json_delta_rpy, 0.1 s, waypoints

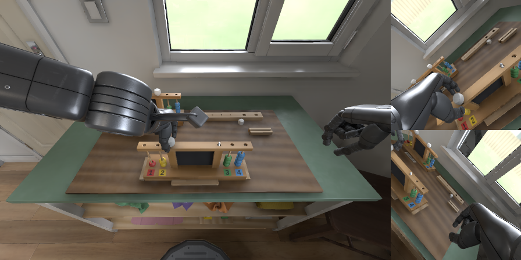R 359 -329 224, 0 0 -100, 96 27 0, 5, tips 15 32 125, 16 61 125, 6 44 74, -10 40 66, -21 39 60. L 411 74 179, 0 1 -100, -100 9 1, 35, tips 15 -22 125, 24 -72 126, 6 -72 126, -10 -41 66, -22 -39 59. Base. Head 0 37. Camera 158 -1 488, 69 0 -72, 0 -100 0

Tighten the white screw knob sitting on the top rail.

{"right": {"position": {"x": -0.1, "y": -0.9, "z": 0.3}, "rotation": {"roll": -0.1, "pitch": 0.1, "yaw": 0.3}, "thumb": {"thumb_x": -0.1, "thumb_y": 0.1, "thumb_z": 0.0}, "index": {"index_x": -0.7, "index_y": 0.5, "index_z": 0.4}, "middle": {"middle_x": -0.1, "middle_y": 0.0, "middle_z": -0.3}, "ring": {"ring_x": 0.0, "ring_y": 0.0, "ring_z": 0.1}, "little": {"little_x": 0.7, "little_y": 0.0, "little_z": -1.5}}, "left": {"position": {"x": 1.5, "y": -2.2, "z": 1.1}, "rotation": {"roll": -0.5, "pitch": -0.3, "yaw": 52.6}, "grip": 0.38, "thumb": {"thumb_x": 0.1, "thumb_y": 0.8, "thumb_z": -0.9}, "index": {"index_x": 0.0, "index_y": 0.8, "index_z": 0.0}, "ring": {"ring_x": 0.0, "ring_y": 0.0, "ring_z": 0.2}, "little": {"little_x": 0.7, "little_y": -0.1, "little_z": -1.1}}, "base": {"forward": 0.1, "left": -0.1, "turn_left": 0.0}, "head": {"pan": -0.5, "tilt": 0.2}}
